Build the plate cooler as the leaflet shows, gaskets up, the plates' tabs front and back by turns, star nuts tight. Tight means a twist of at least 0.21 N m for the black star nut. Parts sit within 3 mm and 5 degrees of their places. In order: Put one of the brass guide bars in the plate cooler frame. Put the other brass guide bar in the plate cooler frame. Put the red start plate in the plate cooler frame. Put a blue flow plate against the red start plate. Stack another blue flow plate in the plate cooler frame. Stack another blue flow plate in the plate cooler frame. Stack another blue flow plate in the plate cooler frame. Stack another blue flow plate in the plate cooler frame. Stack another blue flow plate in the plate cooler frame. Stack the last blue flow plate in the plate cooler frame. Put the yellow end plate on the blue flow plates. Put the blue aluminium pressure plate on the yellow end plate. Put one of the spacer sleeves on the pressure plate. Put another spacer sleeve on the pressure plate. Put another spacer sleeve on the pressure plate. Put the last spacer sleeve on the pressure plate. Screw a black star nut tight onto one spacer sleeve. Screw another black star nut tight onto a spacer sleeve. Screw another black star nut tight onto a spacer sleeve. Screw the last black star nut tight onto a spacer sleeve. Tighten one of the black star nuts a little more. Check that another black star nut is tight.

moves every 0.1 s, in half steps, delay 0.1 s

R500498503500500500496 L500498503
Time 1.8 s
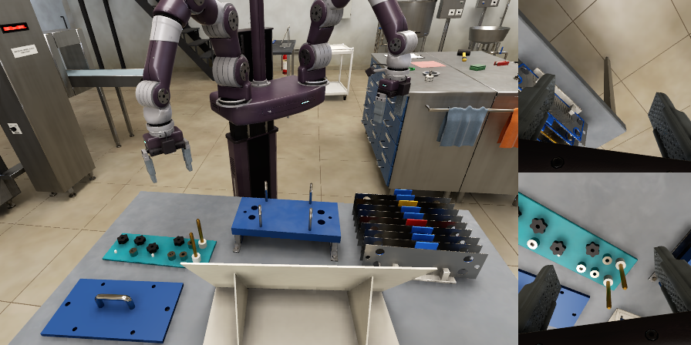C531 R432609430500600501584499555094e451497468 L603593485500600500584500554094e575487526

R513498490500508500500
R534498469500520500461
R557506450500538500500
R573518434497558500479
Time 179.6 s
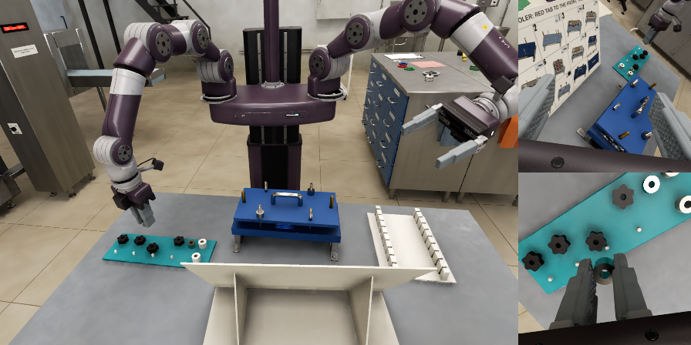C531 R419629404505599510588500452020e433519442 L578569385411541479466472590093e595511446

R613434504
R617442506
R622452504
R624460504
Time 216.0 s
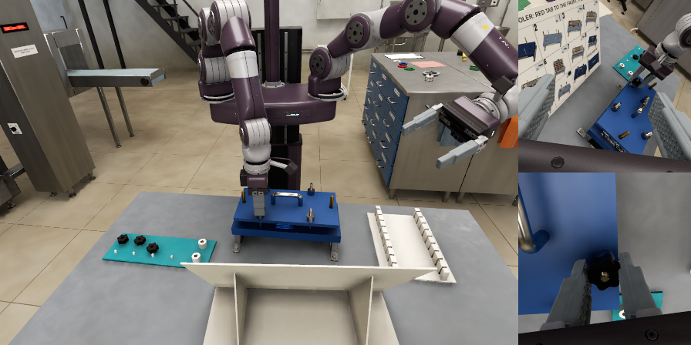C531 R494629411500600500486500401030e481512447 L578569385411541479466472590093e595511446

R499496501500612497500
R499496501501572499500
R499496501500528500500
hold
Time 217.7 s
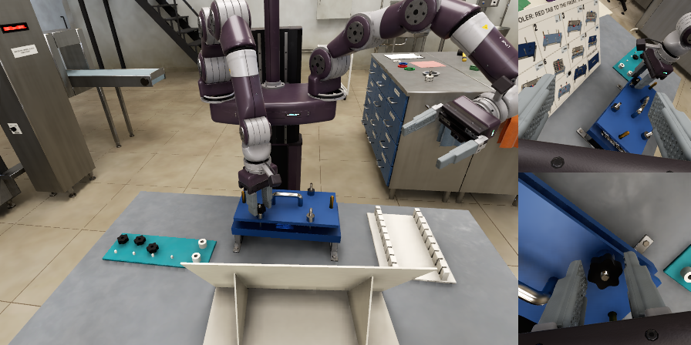C531 R494628411500600500423500437039e481511447 L578569385411541479466472590093e595511446

R497500503
R496484504
R494456506
R469440505499490499500
R425444506500472500500
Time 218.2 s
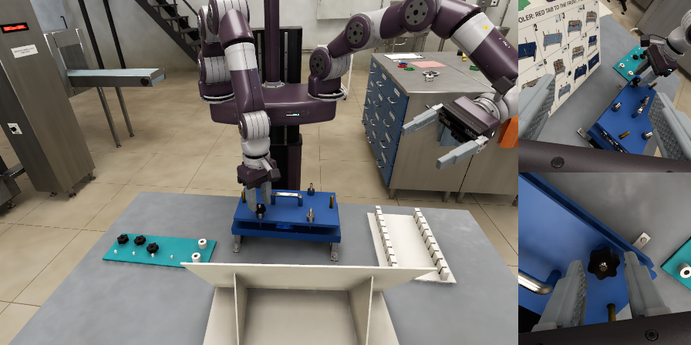C531 R493622411500600499423500436039e480508448 L578569385411541479466472590093e595511446

R387462507501452501500
R366482508500432503500
R360498508500416503500
R360506508500404503500
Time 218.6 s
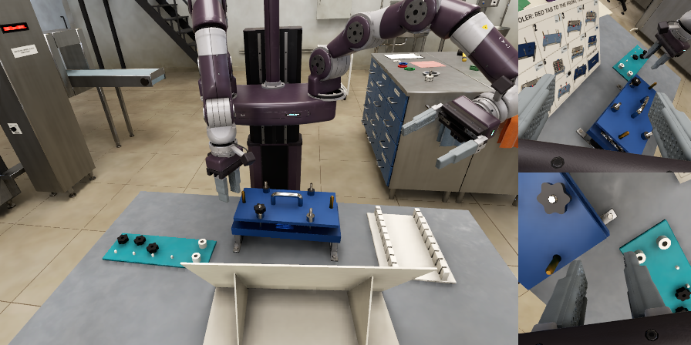C531 R471616412501600499453500412039e467501452 L578569385411541479466472590093e595511446

R361516510501396504500
R363524511501390504500
R363532511500388503500
R364540510499388504500
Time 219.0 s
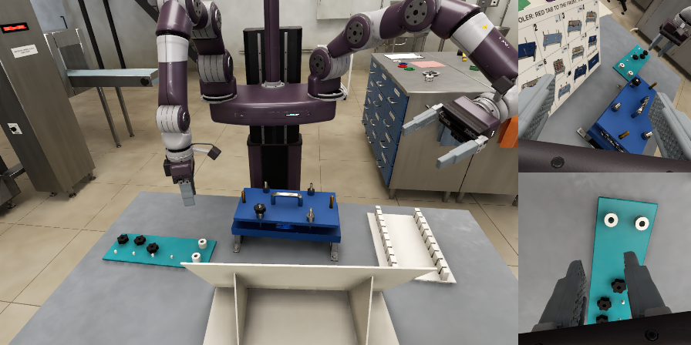C531 R443620413501600500525500403039e451502450 L578569385411541479466472590093e595511446

R367548510499390504500
R370552510501392504500
R370554510501400504500
R370556510499408504500
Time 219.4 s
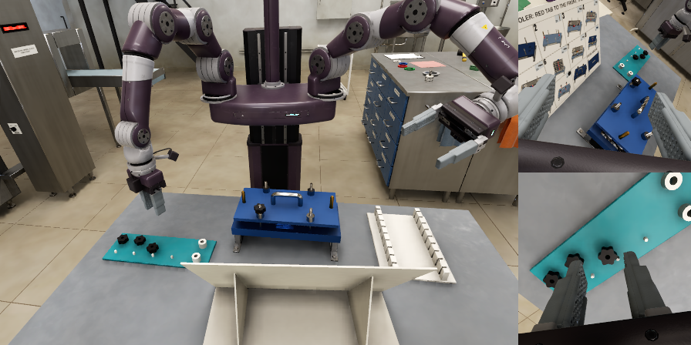C531 R420628415501600500581499441039e434511449 L578569385411541479466472590093e595511446

R374558508499422504500
R384566510500438503500
R407568507500458503500
R441564505
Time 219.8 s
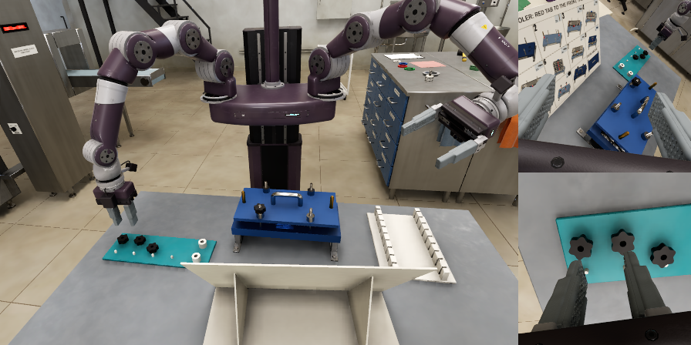C531 R392643416501600500600499498039e417526449 L578569385411541479466472590093e595511446

R470546504
R490522504
hold
hold
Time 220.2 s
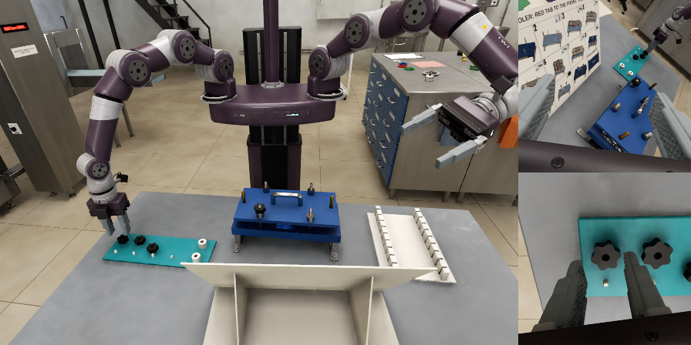C531 R387651416501600500600499502039e412536449 L578569385411541479466472590093e595511446

hold
hold
hold
R501502501
hold
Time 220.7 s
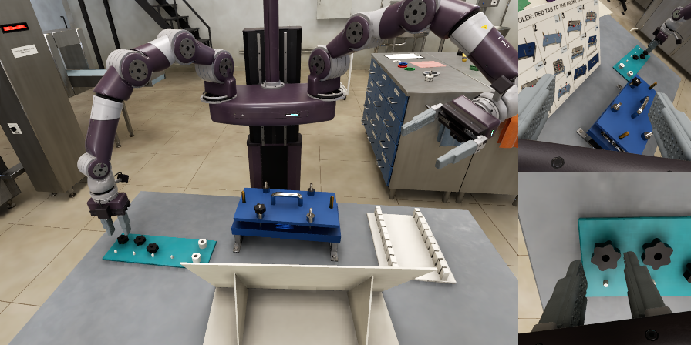C531 R387651416500600500600500502039e412536449 L578569385411541479466472590093e595511446

hold
hold
R500512503500494500500
R500526503500490500500
R500534503
